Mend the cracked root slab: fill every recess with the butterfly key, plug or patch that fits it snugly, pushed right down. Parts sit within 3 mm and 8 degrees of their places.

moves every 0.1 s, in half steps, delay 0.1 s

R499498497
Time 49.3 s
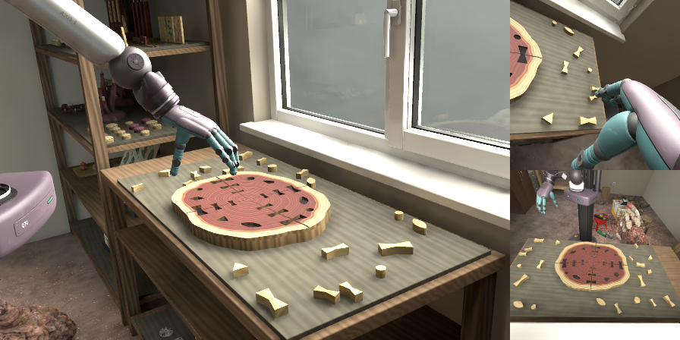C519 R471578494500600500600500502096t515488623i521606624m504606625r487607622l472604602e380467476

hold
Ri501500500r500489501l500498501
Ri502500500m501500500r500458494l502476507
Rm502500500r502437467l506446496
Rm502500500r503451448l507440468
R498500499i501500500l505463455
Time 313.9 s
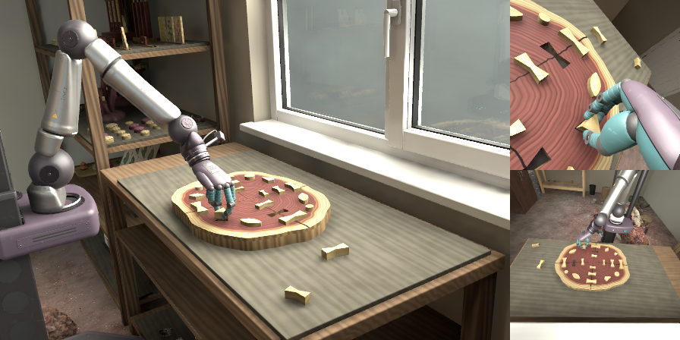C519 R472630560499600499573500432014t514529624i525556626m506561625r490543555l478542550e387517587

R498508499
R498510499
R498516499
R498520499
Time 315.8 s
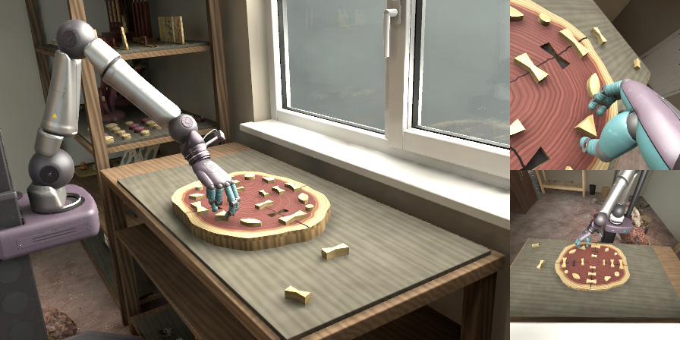C519 R471627560499600498574499432041t515519624i524576625m506575625r490541560l478540555e384516586

R456492516495500507500r500500504l500499504
R466502513496500505500i500498500
R478508507r500500502l501500502
R490514503
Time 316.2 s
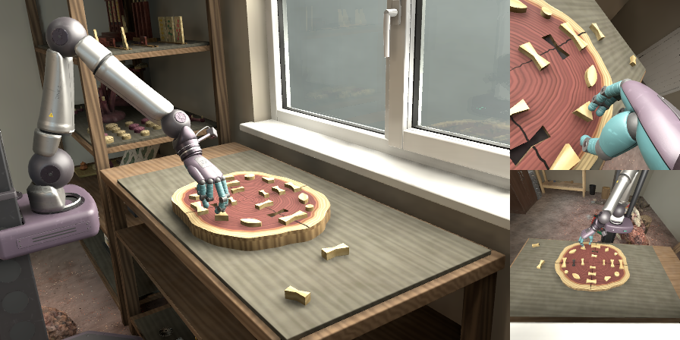C519 R465627562496600495574500432038t515520624i524573625m506574626r490541564l478539559e380515587

R497520501r500499501
R500528500r500499501
R498536499
R496538499
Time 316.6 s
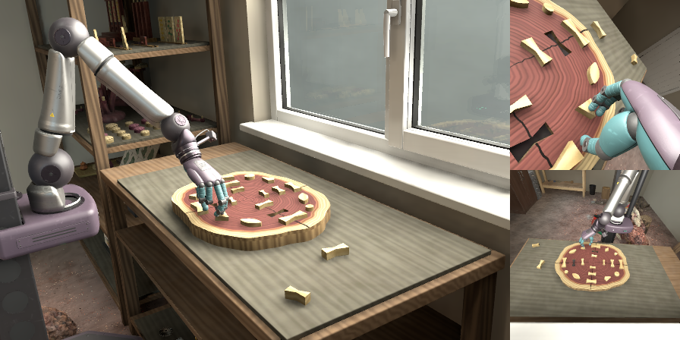C519 R465629563496600495574499432038t515520624i523572625m506574626r490540566l479539560e381516587

R496534499
Ri501504502
Ri501505503
R493530502i502507504
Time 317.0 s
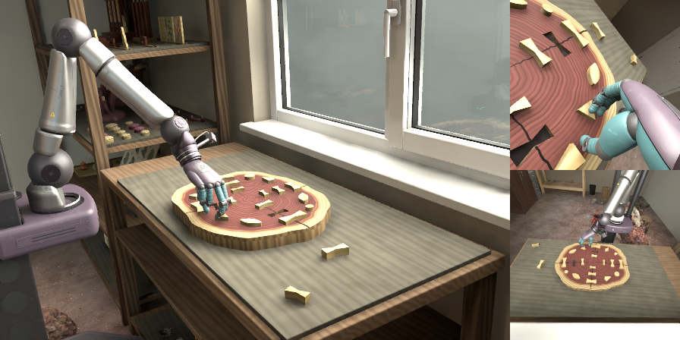C519 R466630562499600494573497432036t515520624i523569623m506574626r490540566l479539560e383516589

Ri502508504
R493528502t500505500i501503503m500496500
R493512502t500506499i501503501m500497499l500500499
R496492501t501513498i500498500m500493498r500500497l500500498
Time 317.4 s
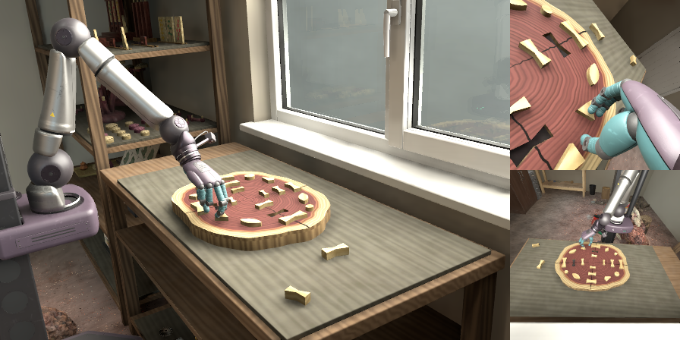C519 R466629562499600494573497432031t515524624i523569625m506571625r490540566l479539560e382516589

R503484497t501519495i500492499m500490497l501500497
R515478488502502505500t501518495i499490498m500491497r500500497
R537478475501506503500t499491502i500503501m500504502r500500502l500500502
R558484461502510501500i501507502r500500502l500500502
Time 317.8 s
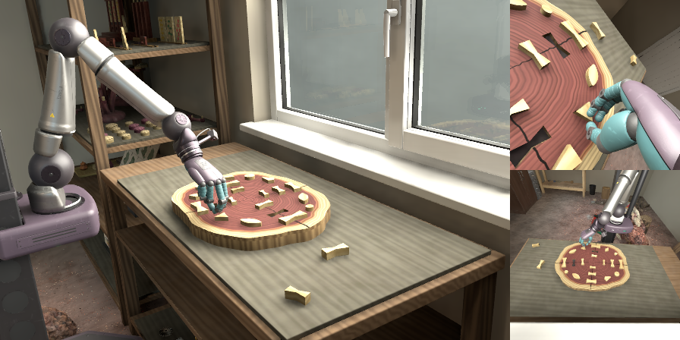C519 R467627562496600495573500432005t516541620i523561623m506562622r490540563l479539557e381516587

R585492447503514499500r500500502
R604496435503518499500r500500501l500500501
R615498426501520496500e599544478
R620498424501520496500
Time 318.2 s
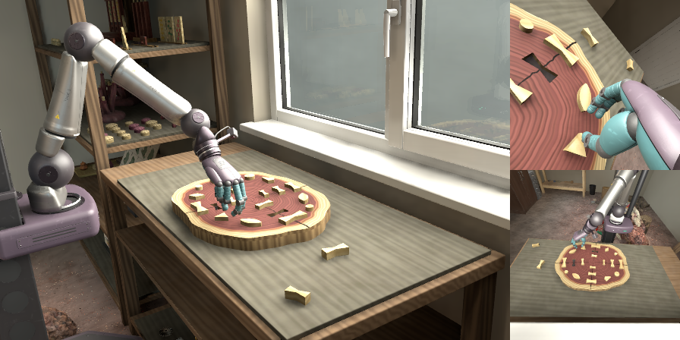C519 R480626553496600497567500426029t515525624i524569626m506569625r490540565l479539559e391519586

R621498422501520496500
R620500424501520496500
R620500424501520496500
R620500424501520496500
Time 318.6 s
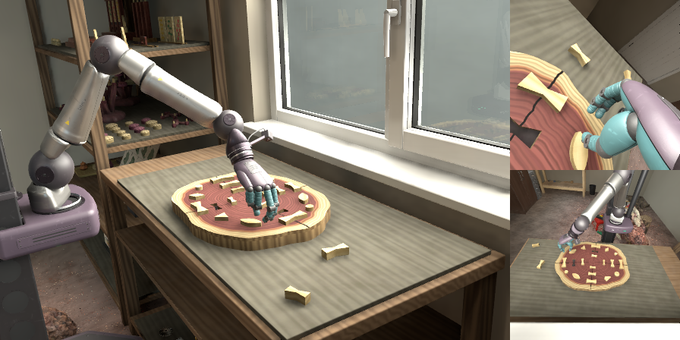C519 R503626540497600498557500418029t515525624i524569626m506569625r490540566l479539560e411531580

R620498424502520494500
R620498424502520494500
R615500426502520494500
R609504433501518496500
